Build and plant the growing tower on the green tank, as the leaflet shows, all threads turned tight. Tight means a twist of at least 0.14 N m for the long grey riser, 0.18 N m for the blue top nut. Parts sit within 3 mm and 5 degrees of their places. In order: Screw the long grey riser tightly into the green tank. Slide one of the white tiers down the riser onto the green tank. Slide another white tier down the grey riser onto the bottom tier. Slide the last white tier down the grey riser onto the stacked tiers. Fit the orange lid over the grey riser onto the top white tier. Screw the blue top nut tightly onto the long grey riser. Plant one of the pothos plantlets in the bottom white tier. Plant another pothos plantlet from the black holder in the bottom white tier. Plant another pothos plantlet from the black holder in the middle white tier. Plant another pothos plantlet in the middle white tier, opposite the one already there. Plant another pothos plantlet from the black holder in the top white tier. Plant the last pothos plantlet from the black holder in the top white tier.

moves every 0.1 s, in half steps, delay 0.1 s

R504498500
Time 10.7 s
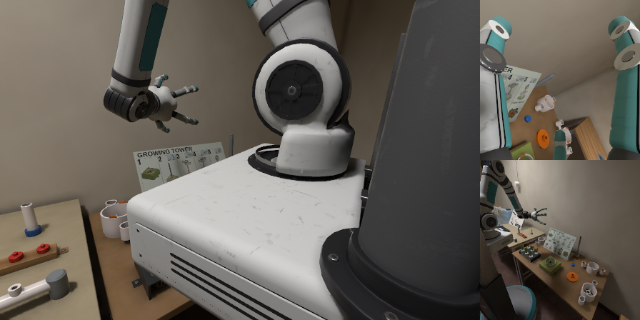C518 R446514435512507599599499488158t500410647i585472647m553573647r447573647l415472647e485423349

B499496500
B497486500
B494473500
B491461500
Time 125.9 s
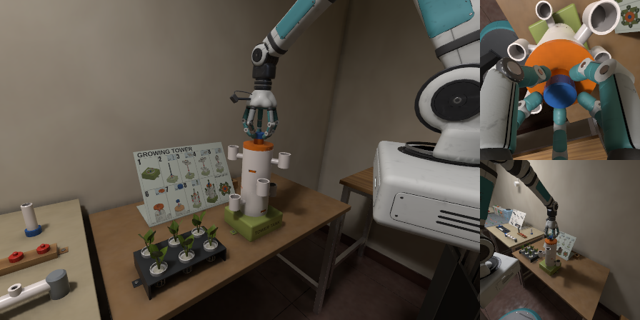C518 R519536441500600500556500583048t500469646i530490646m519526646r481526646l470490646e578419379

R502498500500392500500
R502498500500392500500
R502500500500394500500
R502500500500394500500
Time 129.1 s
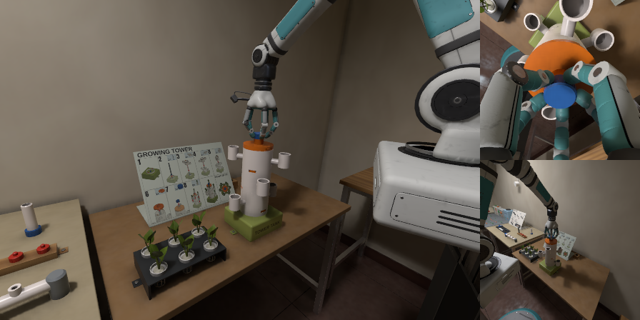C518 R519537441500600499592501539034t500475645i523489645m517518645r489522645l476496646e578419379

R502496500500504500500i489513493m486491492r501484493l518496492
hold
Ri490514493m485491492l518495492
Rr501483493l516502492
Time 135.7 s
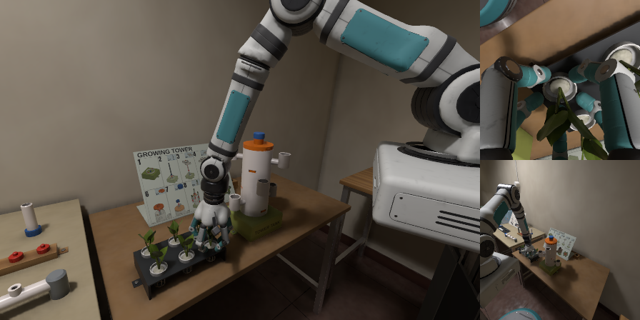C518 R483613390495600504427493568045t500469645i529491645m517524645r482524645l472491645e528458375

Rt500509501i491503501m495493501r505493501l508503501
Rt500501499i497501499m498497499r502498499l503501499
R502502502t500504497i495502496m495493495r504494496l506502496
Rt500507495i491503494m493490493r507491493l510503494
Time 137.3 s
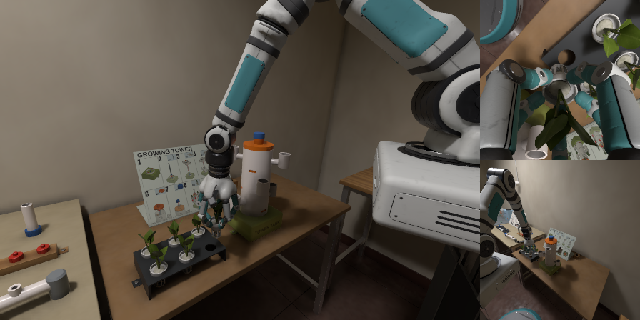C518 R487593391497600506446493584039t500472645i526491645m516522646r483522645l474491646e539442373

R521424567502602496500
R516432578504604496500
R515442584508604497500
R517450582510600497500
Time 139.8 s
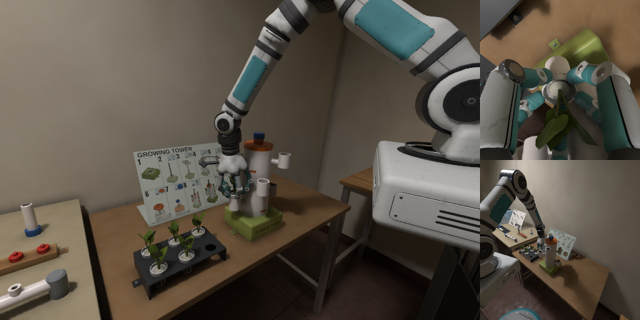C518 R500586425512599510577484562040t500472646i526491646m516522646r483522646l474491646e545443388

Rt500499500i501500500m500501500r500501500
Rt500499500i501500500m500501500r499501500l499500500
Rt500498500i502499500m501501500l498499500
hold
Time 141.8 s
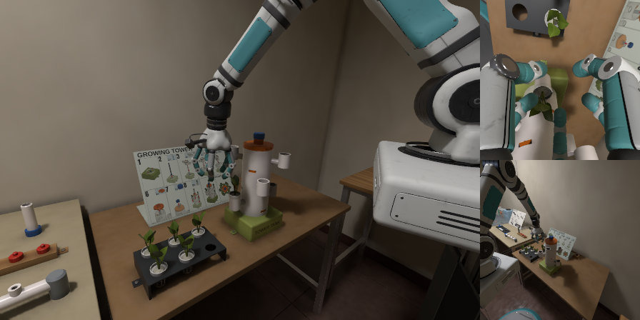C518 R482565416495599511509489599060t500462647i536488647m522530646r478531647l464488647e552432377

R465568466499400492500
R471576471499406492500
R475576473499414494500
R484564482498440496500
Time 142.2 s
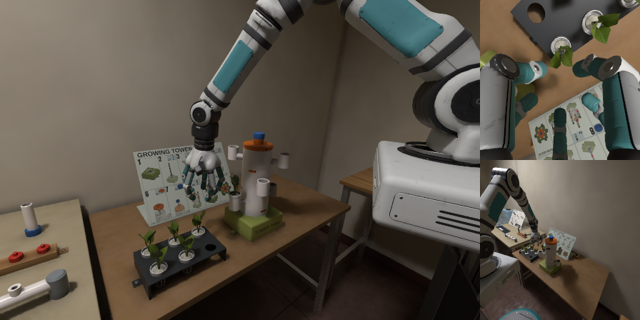C518 R473582408494600506433492574060t500462647i536488647m522530646r478531647l464488647e541441378

R493546491498474498500
R500524498500494500500
hold
R502498500500500502500
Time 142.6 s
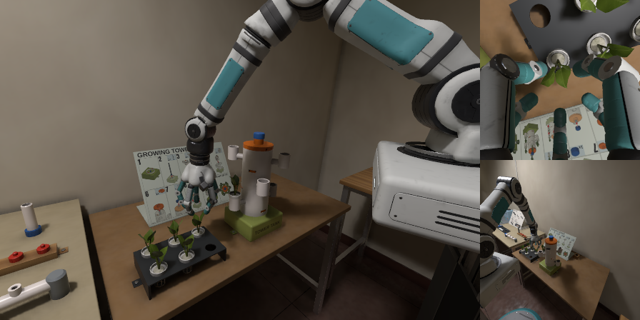C518 R471590406495600504420493560060t500462647i536488647m522530646r478531647l464488647e535449379

hold
hold
R504514502
R506534503
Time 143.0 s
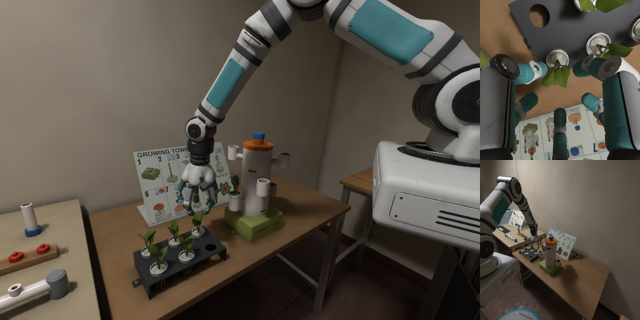C518 R471591406494600504420493560060t500462647i536488647m522530646r478531647l464488647e535449379

R504556502
R502570502t500502500i498501500m499499500r501498500l502501500
R502570500r501499500
R502560500t500504499i494502499m497496499r503495499l505502499
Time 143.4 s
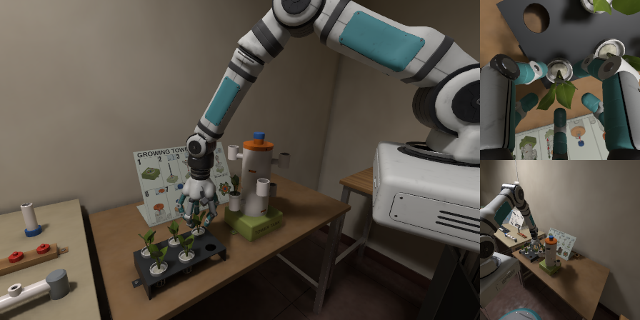C518 R471604406495600504420493560058t500463647i535489647m522530646r478530647l464488647e531457381

R504542500t500501500i499500500m499499500r501499500l501500500
R504526500t500504500i496501500m498497500r502497500l504501500
R502514500t500506500i495502500m497495500r503495500l506502500
R502508500t500510500i491503500m495493500r505492500l509503500
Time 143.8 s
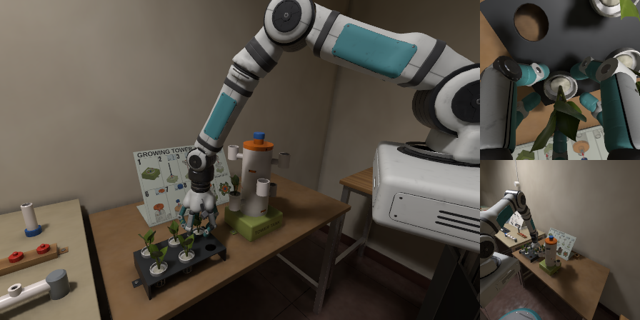C518 R471613406495600504420493560052t500467647i532490647m520528646r480527646l468490647e527464383

R502506500t500510500i493502500m494491500r506491500l510503500
Rt500505500m497497500r503496500l505501500
R504502500t500502499i497501499r503498499l502501499
Rt500505497i491503496m495494496r506494496l506502497
Rt500508496i487504494m492490494r509490494l510503495
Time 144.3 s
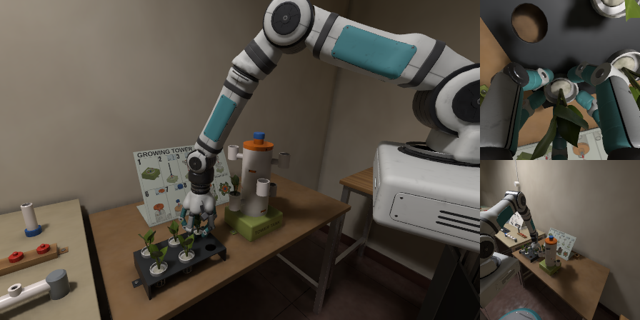C518 R471614406494600504420493560041t500473647i527492648m517524648r483523648l474492647e527466383

Ri486504493m491489493r509489493l511503494
R502500500m492489494
R502494500r509490494l510503495
R504486500i487503494
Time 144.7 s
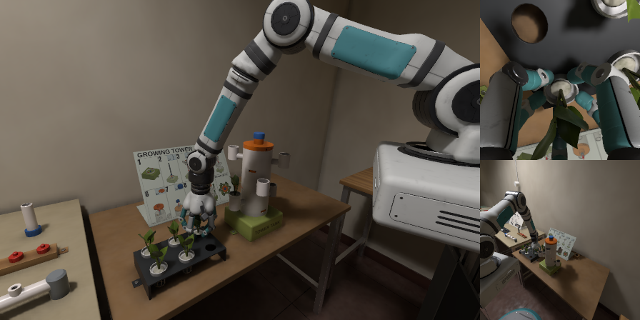C518 R471614406494600504420493560039t500474646i526492647m517523646r483522647l475492646e527466383

R504466500
R504448500
R502428500500498500500
R506416501
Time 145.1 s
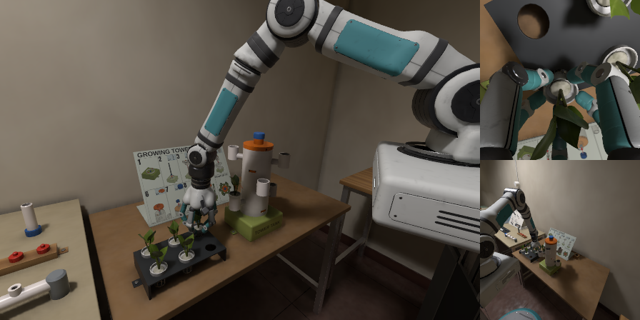C518 R471608406494600504420493560039t500474646i526492647m517522646r483522647l475492646e529461382

R514398499500492500500
R526386499498486500500
R538380498498478500500t500508496i487504494r510491494
R550382499498470500500
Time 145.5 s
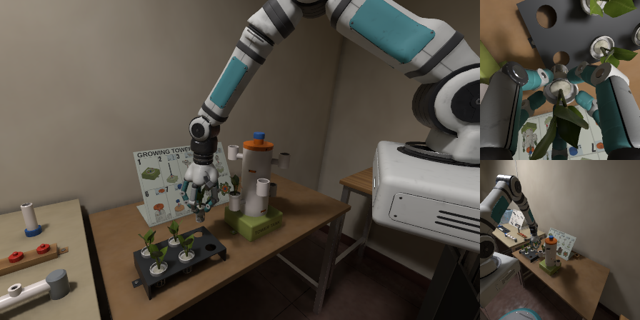C518 R474587406494600504417493555039t500474646i526492647m517522646r483522647l475492646e538445379

R562386503498468500500
R570390505498468500500
R576396508500468500500
R581402513500470500500
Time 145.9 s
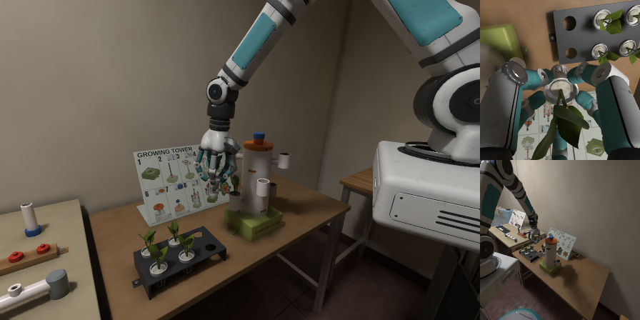C518 R486562406493600501406493534039t500474646i526492647m517522646r483522646l475492646e557428374

R586408519498470500500
R592412524498468500500
R597420532498470500500m491491494
R600428541500470500500
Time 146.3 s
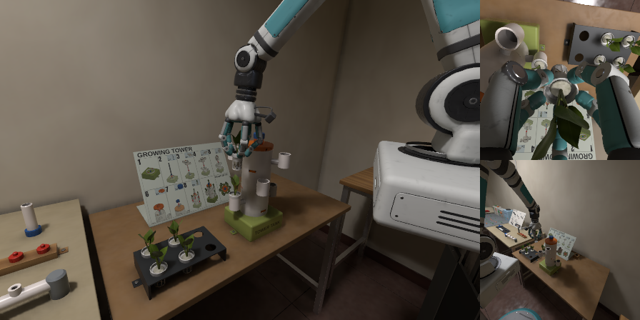C518 R504542409492600499401492512039t500474646i526492647m517522646r483522646l475492646e578416368

R601438551500470502500
R600448561500470502500
R599466573500470500500
R594482584500470500500
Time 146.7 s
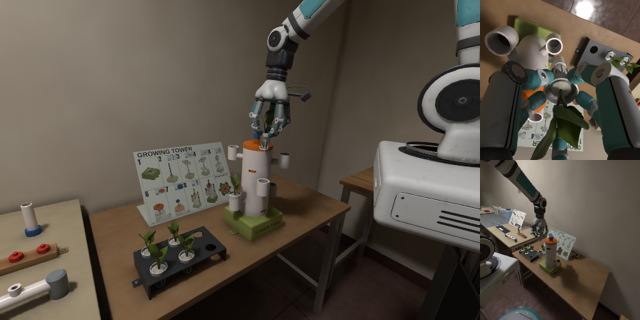C518 R525528419490599497401490489039t500474646i526492647m517523646r483522646l475492646e594412361

R584504597500470500500
R571524604500470502500
R551548604500468502500
R534570600502468502500
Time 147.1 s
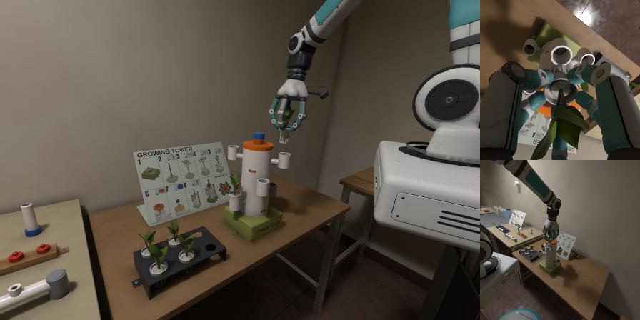C518 R543528438489599494406488468039t500474646i526492647m517523646r483522646l475492646e594413367

R511592588502470502500
R495606570502470502500
R481616544502474502500
R475618524504480502500t500508497m491490495r511492494l509503496
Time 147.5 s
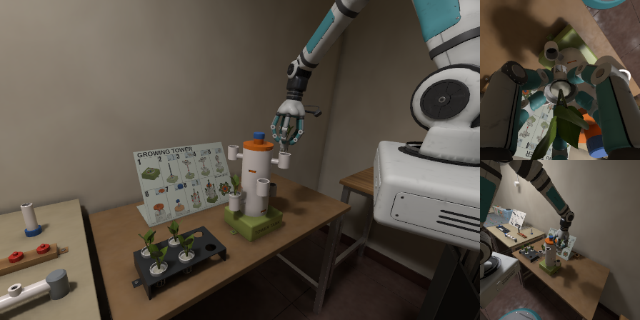C518 R546546457489599491417486447039t500474646i526492647m517523646r483522646l475492646e586421389

R477604506504488502500
R483584494502494502500
R489562491
R493542491
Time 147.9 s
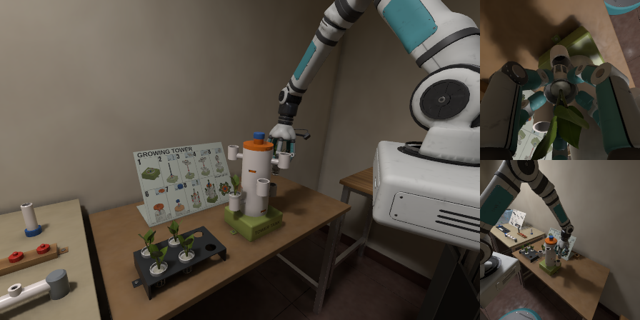C518 R541568459489599490423485438039t500474646i526492647m517523646r484522646l475492646e578431403

R497522494
hold
hold
hold
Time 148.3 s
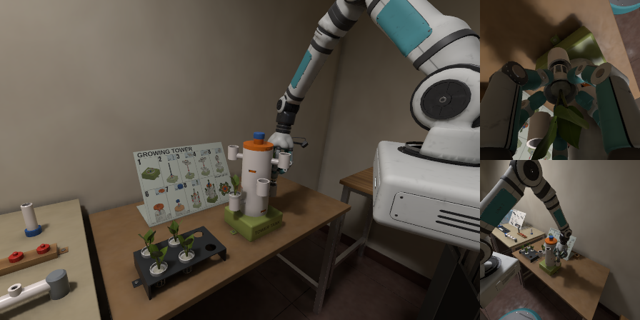C518 R540574458488599490423485438039t500474646i526492647m517523646r484522646l475492646e576434406

R500502498
R498508498
R498514498
R498520498
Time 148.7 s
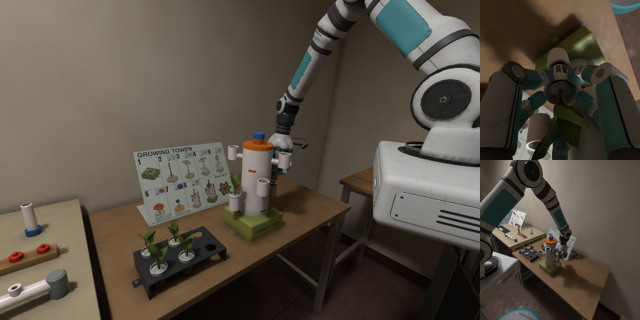C518 R540576458488599490423485438039t500474646i526492647m517523646r484522646l475492646e576435406

R498530498
R500536496i487505494l509502497
R500534496
R498528496t500506498i490504496m493493496r508493496l507501498
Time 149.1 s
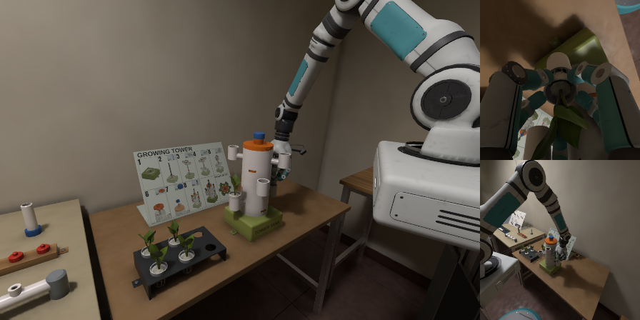C518 R539583458488599490423485438039t500474646i526492647m517523646r484523646l475492646e574438409

R498518498t500502499i497501499m497497499r503498499l502501499
R500510498t500499500i500499500m501500500r500501500l500500499
Ri501500500m500501500l499500500
Rt500499500m500501500r500501500
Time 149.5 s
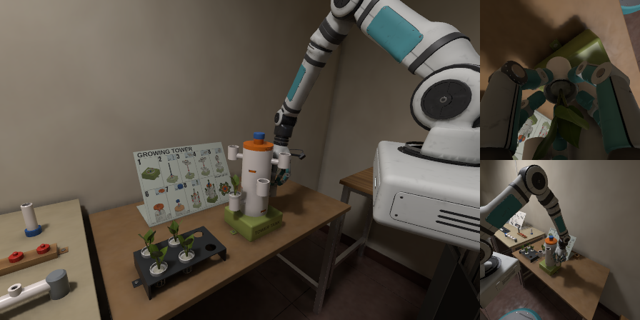C518 R539587457488599491423485438042t500472647i528491647m518524647r483524647l474492646e573441411

Rt500499500i501500500m500501500l499500500
Rt500497499i502499499m502502499r498502499l497499499
Rt500496499i504498499m502503499r497504499l496499499
Rt500496500r498503500l496499500
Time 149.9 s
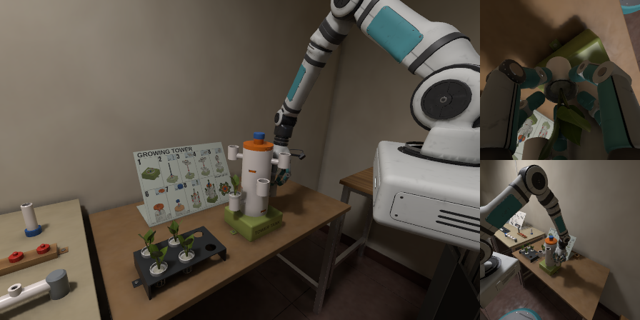C518 R539587457488599491423485438045t500470646i529491647m519525646r482525646l472491646e573441411

Ri502499500m500501500r499501500
R502494500t500497501i502499501m501502501r499501501l497499501
R504486500t500497500i502499500r499502500l497498500
R504470500t500495500i504499500m502503500r498504500l495498500
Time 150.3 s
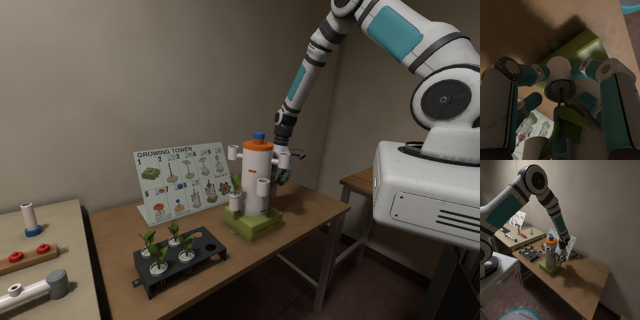C518 R539586458488599491423485438052t500466646i532489647m520528646r480527647l469490646e573441411

R506450503m502503500r498503500
R508422505
R512404503
R522404500504502500500
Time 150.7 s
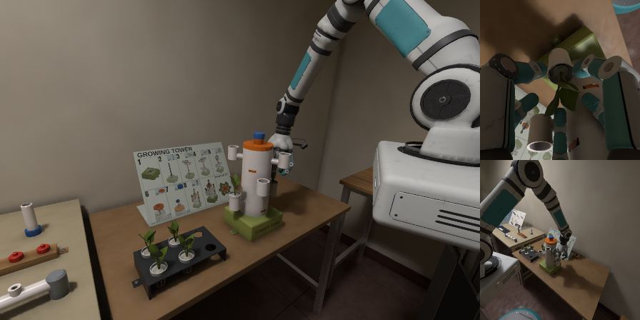C518 R540573459488599491423485438059t500462646i536489647m522530647r478530647l465488646e576435406

R532410497508504503500
R544402483512506505500
R546394465515504506500
R532400443519498506500
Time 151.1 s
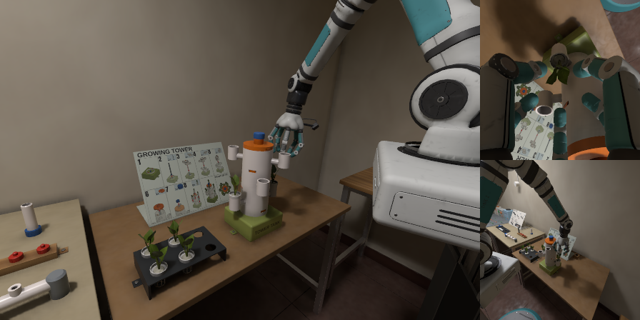C518 R548552457485599498421487440060t500462646i536489647m522531647r478530647l464488646e585423392

R508414424519490506500
R475434409518480504500
R452456398516470504500
R433478394514464503500
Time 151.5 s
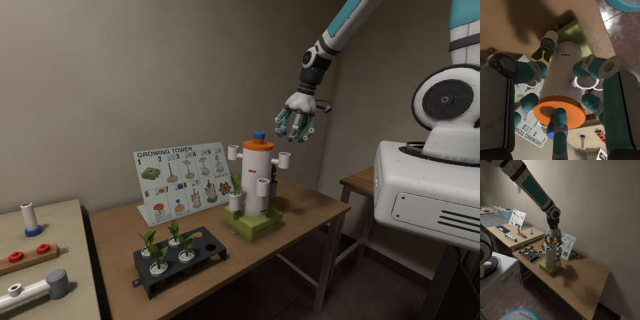C518 R548536443481598510427493433060t500462646i536489647m522531647r478530647l464488646e596413365

R420494397512460503500
R412510402510456503500
R407522408506454501500
R402532415502456498500
